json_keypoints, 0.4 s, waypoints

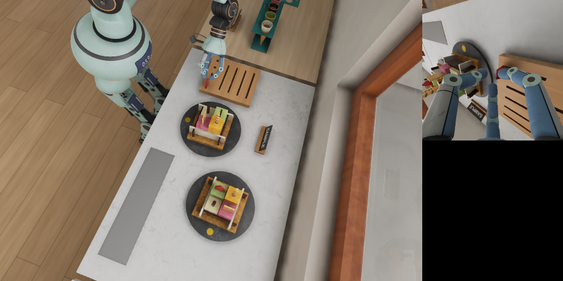R 372 -42 907, 1 -62 -79, 49 69 -53, 23, tips 0 -19 147, 17 10 146, -17 10 147. Base. Camera 556 -676 1734, -8 40 -91, 94 34 7
{"arm": {"points": [371.0, 31.9, 1001.7, 361.1, -56.5, 918.4, 382.1, -27.3, 895.7], "thumb": [0.0, -18.8, 146.8], "index": [17.0, 9.6, 146.3], "middle": [-16.8, 9.8, 146.9]}, "base": [0.0, 0.0, 0.000]}

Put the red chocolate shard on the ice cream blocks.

{"arm": {"points": [370.4, 32.1, 970.1, 360.8, -56.2, 886.7, 381.7, -26.9, 864.1], "thumb": [0.0, -19.1, 146.0], "index": [17.5, 9.8, 146.5], "middle": [-16.8, 9.7, 147.0]}, "base": [-0.1, -0.1, 0.000]}
